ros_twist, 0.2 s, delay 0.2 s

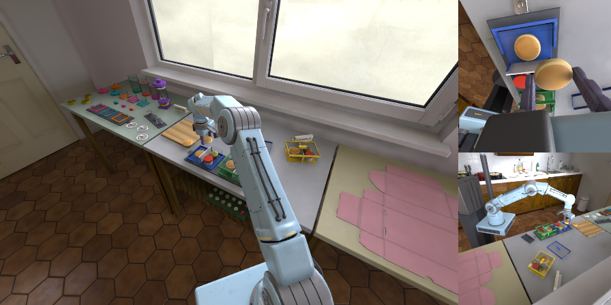R 726 59 900, 0 0 -100, 71 -70 0, 54. Base. Head -18 42. Camera 19 159 1462, 71 -23 -67, -31 -95 0

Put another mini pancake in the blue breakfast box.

twist: {linear: {x: -0.006, y: 0.034, z: -0.049}, angular: {x: 0.00, y: 0.00, z: 0.00}}
gripper: {position: 0.053}
cmd_vel: {linear: {x: 0.000, y: 0.000}, angular: {z: 0.00}}
head: {pan: 0.00, tilt: 0.00}
